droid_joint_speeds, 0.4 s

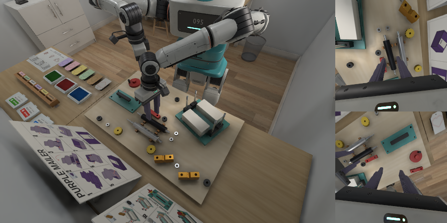R joints 118 42 -101 109 -68 91 -67, 407 -168 198, 0 0 -100, -74 -67 0, 60. L joints 112 -9 -125 57 -53 68 127, 552 -56 111, 11 -4 -99, 95 -29 12, 40. Torso joints 308. Base. Camera 877 203 681, -52 -29 -81, -42 91 -5

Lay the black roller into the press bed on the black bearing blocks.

[0.01, 0.00, 0.00, 0.00, 0.01, 0.01, 0.00, 0.53, -0.05, -0.04, 0.06, -0.06, -0.09, 0.04, 0.23, 0.69, -0.004, 0.000, 0.000, 0.000]
